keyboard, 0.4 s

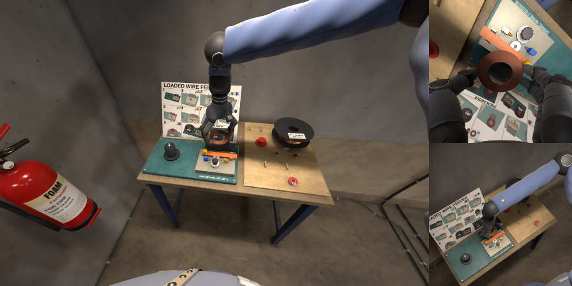R 19 486 533, 1 100 0, -92 1 -40, 87, tips 0 -57 177, 15 53 178, -15 52 178. Camera 613, 0 71 71, 100 0 0

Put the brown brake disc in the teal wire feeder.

> a109 r8 s8 e7 x15
